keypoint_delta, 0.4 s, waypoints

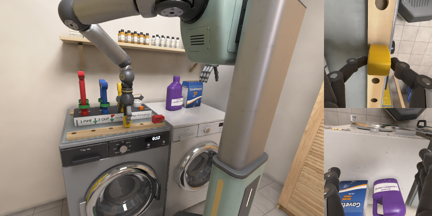R 337 107 1054, 1 100 0, -80 0 -60, 126, tips 0 -75 145, 23 74 147, 0 74 147, -23 74 147. L -176 328 803, 0 100 -1, 44 -1 -90, 33, tips 0 27 145, 23 -100 131, 0 -23 146, -23 -102 129. Base. Camera 409, 2 30 95, 100 -6 0

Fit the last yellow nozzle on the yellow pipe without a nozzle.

R500500500i500500500m500500500r500500500 L500502499491500519508500484t500478492i500503503m500533485r500506505 B500500500
